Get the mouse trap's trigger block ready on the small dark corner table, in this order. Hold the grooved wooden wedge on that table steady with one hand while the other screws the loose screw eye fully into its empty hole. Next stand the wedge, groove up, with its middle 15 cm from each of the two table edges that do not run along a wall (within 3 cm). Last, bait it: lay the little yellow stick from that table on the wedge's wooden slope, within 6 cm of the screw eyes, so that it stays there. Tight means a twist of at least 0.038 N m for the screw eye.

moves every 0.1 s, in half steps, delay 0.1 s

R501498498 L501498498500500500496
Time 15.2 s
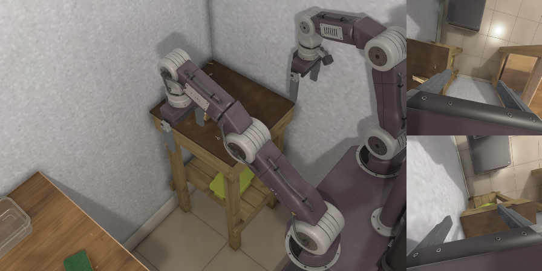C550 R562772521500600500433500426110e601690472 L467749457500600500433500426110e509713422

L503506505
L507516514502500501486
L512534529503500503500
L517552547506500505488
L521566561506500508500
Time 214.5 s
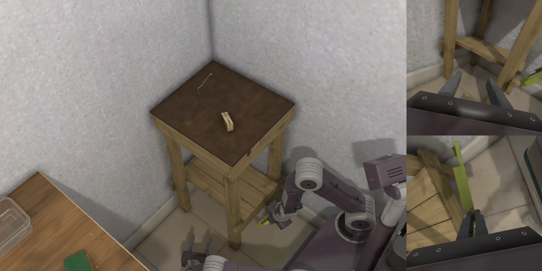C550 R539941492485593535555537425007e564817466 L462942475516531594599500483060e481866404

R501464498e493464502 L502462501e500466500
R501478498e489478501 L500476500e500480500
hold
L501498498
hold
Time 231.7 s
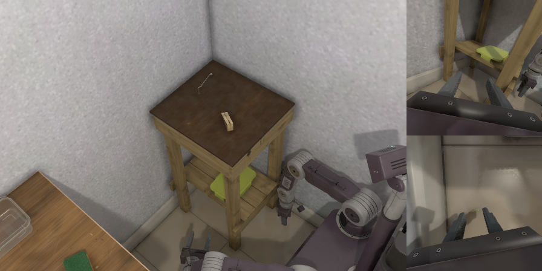C550 R563999523505600497451500413042e569870512 L462936475516531594599500483060e481859404

R500532503
R501514498
R500504500
hold
hold
hold
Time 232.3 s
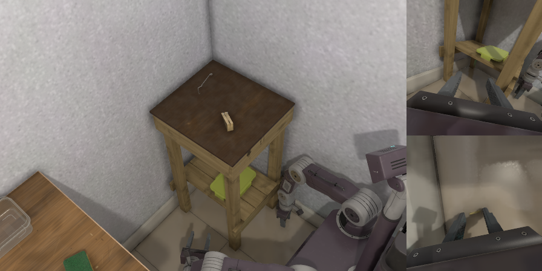C550 R562999524503600498447500415042e571878511 L462936475516531594599500483060e481859404

R500500500500500500496
R501506498
R500510497
R498510499
R500508500
R500508500
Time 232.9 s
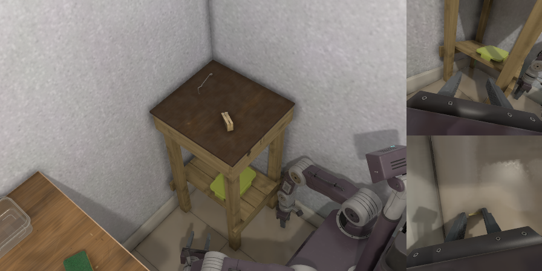C550 R562999524503600498447500415038e571880511 L462936475516531594599500483060e481859404

R500506500
hold
R500502500
R500502500
R500502500
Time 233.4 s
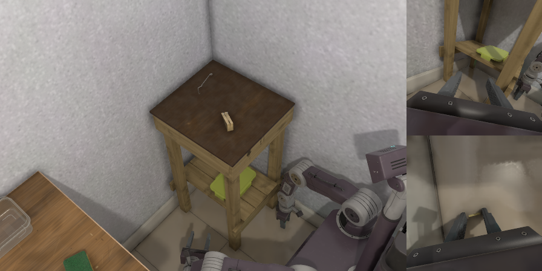C550 R562999524503600498447500415038e571882510 L462936475516531594599500483060e481859404

R500502500
R500502500
R500498500
hold
hold
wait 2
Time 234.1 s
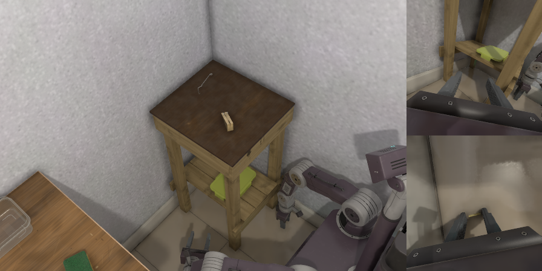C550 R562999524503600498447500415038e571882510 L462936475516531594599500483060e481859404

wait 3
R500498500500500500497
hold
hold
R500498500502500501497
hold
R500500500500500500497
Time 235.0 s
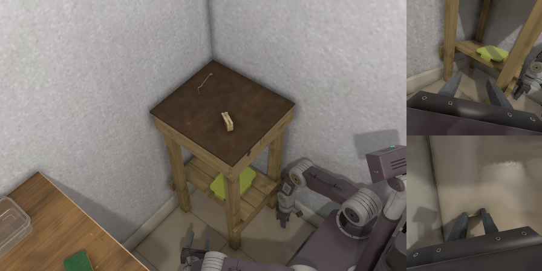C550 R562999524503600499447500415032e571882510 L462936475516531594599500483060e481859404

hold
R501500498500500500497
hold
hold
R500498500
